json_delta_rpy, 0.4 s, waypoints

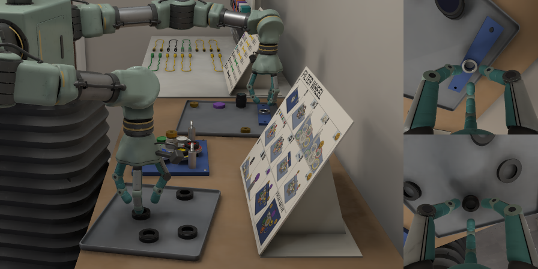R 427 -328 40, 0 0 -100, -76 -65 0, 46, tips 0 -31 146, 27 15 146, -27 16 146. L 622 422 58, 0 0 -100, 40 92 0, 37, tips 0 27 147, 23 -13 146, -22 -13 146. Base. Camera 753 -1381 573, -17 93 -33, 98 19 1

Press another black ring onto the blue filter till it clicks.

{"right": {"position": {"x": 0.2, "y": 0.0, "z": -20.7}, "rotation": {"roll": 0.0, "pitch": -0.1, "yaw": 0.0}, "thumb": {"thumb_x": 0.0, "thumb_y": 0.5, "thumb_z": 0.0}, "index": {"index_x": 0.1, "index_y": 0.0, "index_z": -0.1}, "middle": {"middle_x": -0.2, "middle_y": -0.3, "middle_z": 0.3}}, "left": {"position": {"x": 0.0, "y": -0.2, "z": 0.1}, "thumb": {"thumb_x": 0.0, "thumb_y": 0.2, "thumb_z": 0.1}, "index": {"index_x": -0.4, "index_y": -0.1, "index_z": 0.1}, "middle": {"middle_x": 0.3, "middle_y": -0.2, "middle_z": -0.1}}, "base": {"forward": 0.2, "left": 0.0, "turn_left": 0.0}}
